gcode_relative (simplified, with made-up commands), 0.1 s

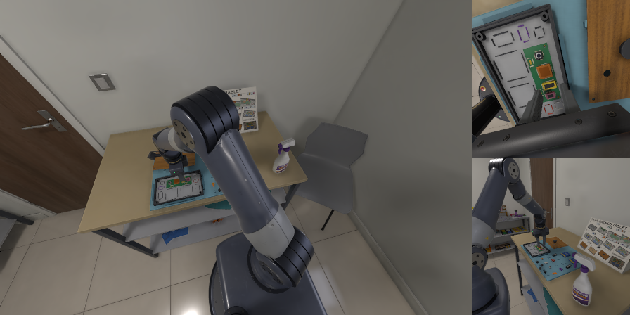R 470 272 49, 0 0 -100, 100 3 0, 34. Base. Camera 15 136 675, 61 -16 -77, -25 -97 0

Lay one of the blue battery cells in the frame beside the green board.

G91 G1 X6.2 Y-10.1 Z5.4 A0.0 B0.0 C5.4 S57.5
